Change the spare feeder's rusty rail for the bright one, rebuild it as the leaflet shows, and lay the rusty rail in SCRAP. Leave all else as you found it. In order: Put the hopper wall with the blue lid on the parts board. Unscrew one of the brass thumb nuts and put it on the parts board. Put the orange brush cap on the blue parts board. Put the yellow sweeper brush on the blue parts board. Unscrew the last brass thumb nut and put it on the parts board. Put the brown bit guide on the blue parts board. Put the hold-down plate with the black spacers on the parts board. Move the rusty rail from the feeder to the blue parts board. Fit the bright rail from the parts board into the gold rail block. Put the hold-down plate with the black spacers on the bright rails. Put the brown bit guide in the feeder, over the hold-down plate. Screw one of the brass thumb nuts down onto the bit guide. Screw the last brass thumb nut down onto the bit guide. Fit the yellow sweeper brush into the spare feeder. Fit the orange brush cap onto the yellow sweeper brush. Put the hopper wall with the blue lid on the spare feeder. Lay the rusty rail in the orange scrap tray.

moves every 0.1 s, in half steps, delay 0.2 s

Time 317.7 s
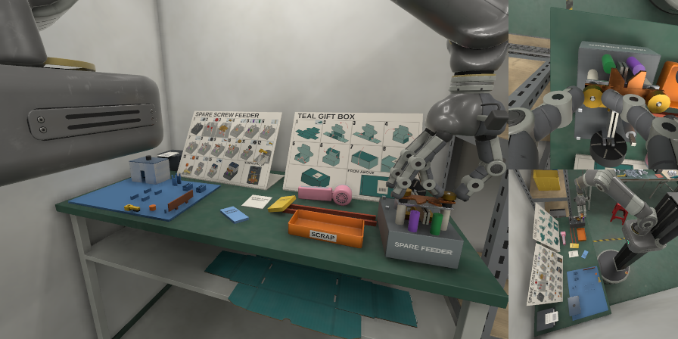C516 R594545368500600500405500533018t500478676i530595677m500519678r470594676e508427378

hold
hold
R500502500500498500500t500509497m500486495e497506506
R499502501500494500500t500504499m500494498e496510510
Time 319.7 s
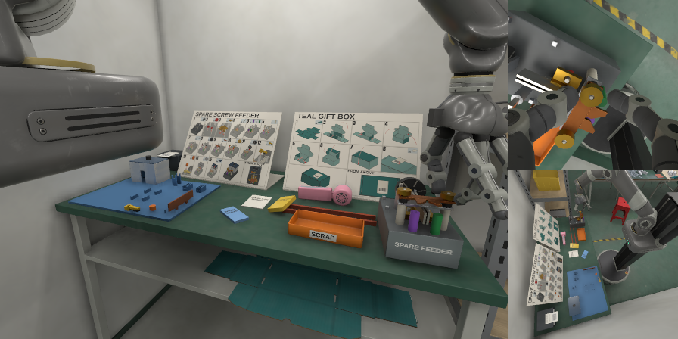C516 R594546368500600500517500401031t500472676i530623658m500526678r470624658e514418361

hold
hold
hold
Rt500506500m500495500
hold
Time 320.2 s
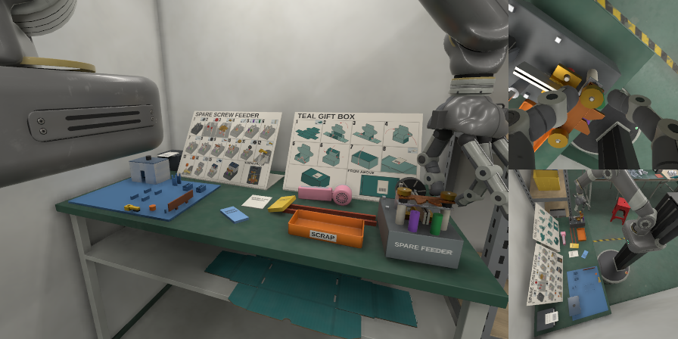C516 R594546368500600500521500402031t500472676i530624657m500526678r470624657e515418360

hold
Rt500500499m500495500
Rt500502499m500499500
Rt500509497i500497502m500490497r500497502
Rt500516495i500494505m500482493r500493506
R500500500t500520493i500492506m500475489r500493506
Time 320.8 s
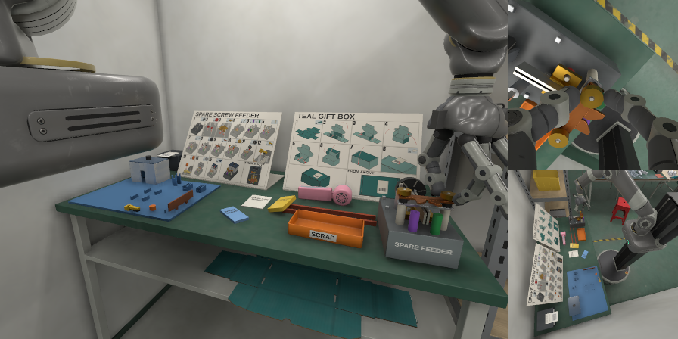C516 R594546368500600500521500402023t500475676i530624657m500521678r470624658e515418360

R500500500500506500500i500492506r500492506
R501500499500518500500t500519493i500492506m500475489r500492506
R501500499500536500500i500492505r500492506
R500500497500556500500i500492505r500492505e496504513
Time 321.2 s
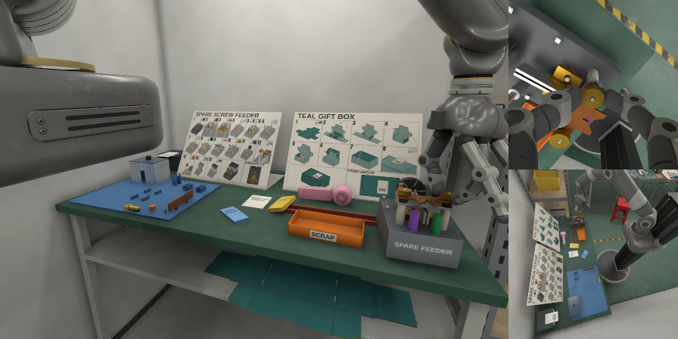C516 R594546368500600500515500401020t500477676i530615664m500520678r470614665e515419361

R500500497500568500500i500492505r500492505
R501498499500576500500i500493504r500492505
R503498497500574500500i500494504m500477490r500492505
R500500500500566500500i500494504
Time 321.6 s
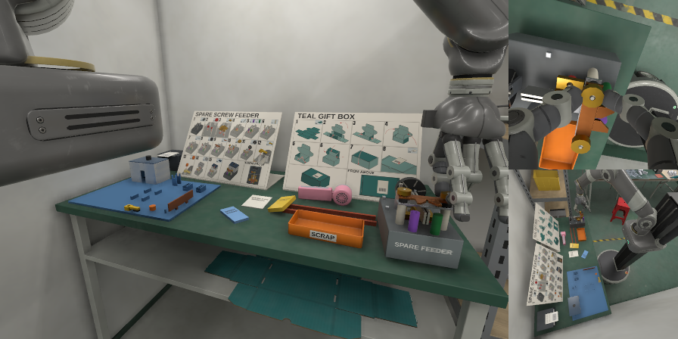C516 R594546368500600500467500406018t500477676i530605670m500518677r470605671e513420365

R499500499499548499500i500494503r500496502
R499498499499522499500i500493504
hold
Ri500496502r500499500
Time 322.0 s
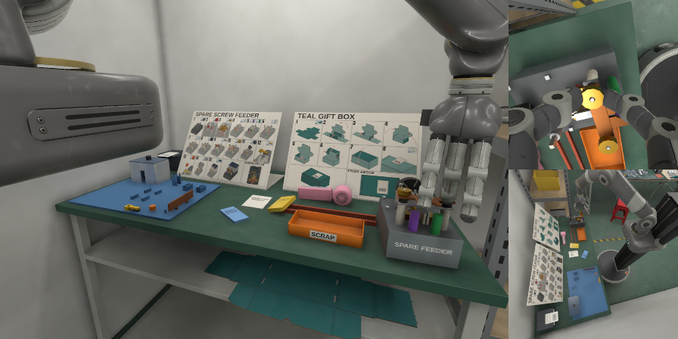C516 R594546368500600500437500423018t500477676i530599674m500518677r470599675e512422369

hold
Rr500498501
Rr500497501
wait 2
Rt500511496m500486494
Rt500502499m500497499r500501500
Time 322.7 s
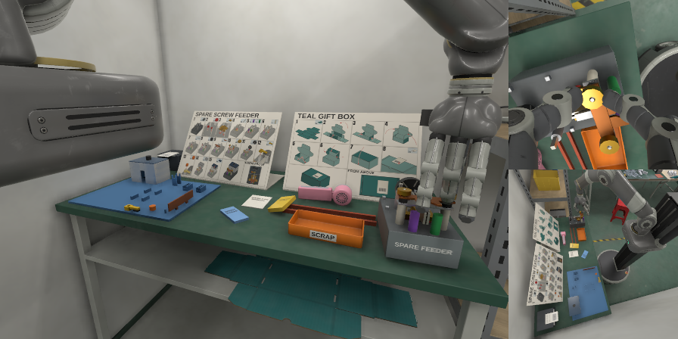C516 R594546368500600500436500423019t500477676i530594676m500519677r470595676e511422370

Rt500499500m500501500
R500500500t500498500m500502500r500501500
R500500500t500497500m500504500
Rt500497500m500504500
Rt500497500
hold
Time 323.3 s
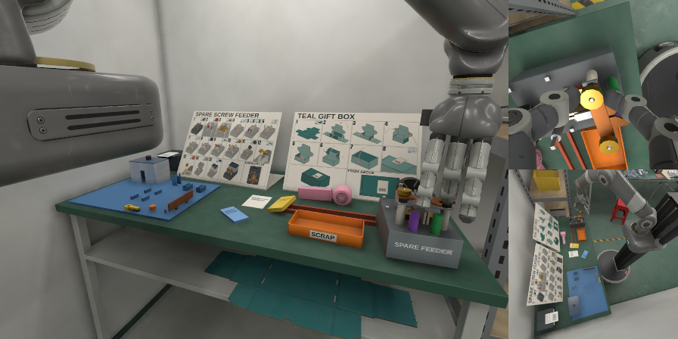C516 R594546368500600500436500423026t500473676i530594676m500523677r470596676e511422369

Ri500515493m500501500r500514492
Ri500520489m500502500r500517490
R500496500i500523485r500516490
R500490500i500517488r500516489
R500482500i500512491r500513490
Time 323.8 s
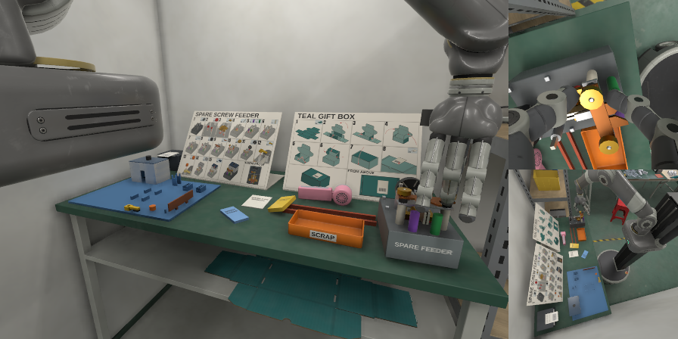C516 R594546368500600500436500423030t500471676i530609669m500525678r470609669e511422369

R500472500
R493468502501498501500i500503498r500504496
R479470505501490501500r500505496
R461476512500480500500i500501499
